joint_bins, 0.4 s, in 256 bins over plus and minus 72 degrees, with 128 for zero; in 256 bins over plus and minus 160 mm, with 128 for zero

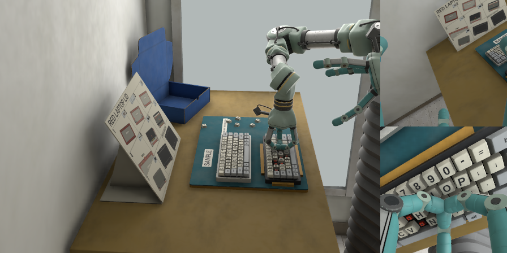R joints 66 67 -86 130 -139 99 34, 346 -310 37, 0 0 -100, -100 1 0, 0, tips 0 -6 131, 6 4 131, -6 4 130. L joints 95 46 -71 138 -147 71 -46, 483 42 401, 68 -63 -37, -67 -74 5, 142, tips 0 82 147, 71 -41 147, -71 -41 147. Torso joints 385. Camera 1205 839 802, -38 -82 -43, -90 43 -2

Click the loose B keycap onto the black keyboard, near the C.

128 142 130 137 118 125 132 46 128 115 131 140 135 132 116 135 131 128 128 128 129 128 129 129 255 128 128 128 128 128 128 128 128 128 128
